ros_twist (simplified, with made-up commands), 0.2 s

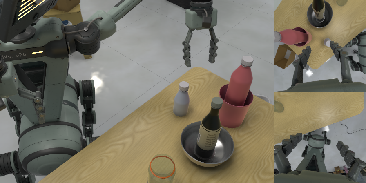R 481 10 1053, 0 0 -100, 0 -100 0, 116. L 278 558 997, 27 1 -96, 0 -100 -1, 70. Camera 968 192 1573, -71 16 -69, 22 97 0

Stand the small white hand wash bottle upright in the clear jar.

right_twist: {linear: {x: 0.000, y: 0.000, z: 0.000}, angular: {x: 0.00, y: 0.00, z: 0.00}}
right_gripper: {position: 0.116}
left_twist: {linear: {x: -0.046, y: -0.113, z: -0.165}, angular: {x: 0.00, y: 0.17, z: 0.01}}
left_gripper: {position: 0.070}
